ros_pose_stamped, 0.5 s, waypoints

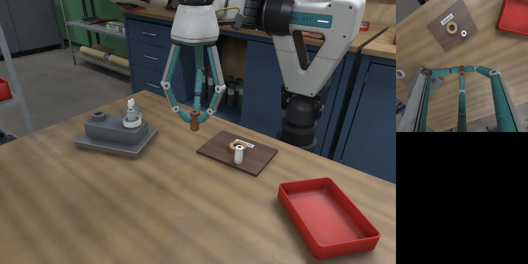R 544 -40 143, 0 -1 -100, 87 50 0, 13, tips 0 -13 199, 11 6 199, -12 7 199. Camera 947 282 410, -68 -53 -51, -62 79 1
pose: {position: {x: 0.5442, y: -0.0402, z: 0.1427}, orientation: {x: 0.501, y: 0.866, z: -0.002, w: 0.002}}
gripper: {position: 0.0128}
thumb: {thumb_x: 0.0000, thumb_y: -0.0126, thumb_z: 0.1990}
index: {index_x: 0.0106, index_y: 0.0060, index_z: 0.1991}
middle: {middle_x: -0.0118, middle_y: 0.0068, middle_z: 0.1988}

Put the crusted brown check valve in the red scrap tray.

pose: {position: {x: 0.5179, y: 0.1605, z: 0.1018}, orientation: {x: 0.363, y: 0.932, z: 0.001, w: -0.002}}
gripper: {position: 0.0006}
thumb: {thumb_x: 0.0000, thumb_y: -0.0027, thumb_z: 0.1957}
index: {index_x: -0.0028, index_y: -0.0024, index_z: 0.1936}
middle: {middle_x: 0.0021, middle_y: -0.0003, middle_z: 0.1938}
